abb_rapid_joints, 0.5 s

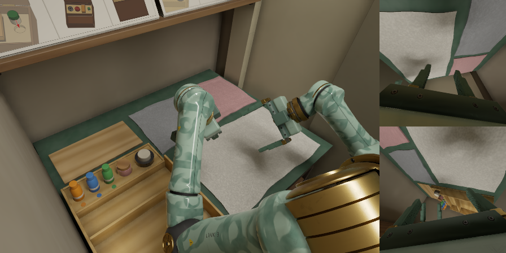R joints 27 3 -37 116 61 -103 -28, 432 64 971, 34 63 -70, -83 -15 -54, 110. L joints 28 26 -11 117 90 -119 -13, 486 190 975, 37 -43 -82, 93 17 34, 56. Torso joints 355. Base. Camera 2 458 1495, 67 -28 -69, -35 -94 4
T_ROB_R: MoveAbsJ [27.4,2.5,-37.4,115.7,61.5,-102.7,-27.7], vmax, fine, tool0;
T_ROB_R: g_MoveTo 110.0;
T_ROB_L: MoveAbsJ [27.5,25.6,-11.0,117.2,89.7,-118.8,-12.7], vmax, fine, tool0;
T_ROB_L: g_MoveTo 56.4;
Set_torso [355.4];
Set_base [0.0,0.0,0.0];

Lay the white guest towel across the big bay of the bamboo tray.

T_ROB_L: MoveAbsJ [27.6,25.6,-11.1,117.2,89.7,-118.8,-12.7], vmax, fine, tool0;
Set_base [-1.7,-11.7,12.1];
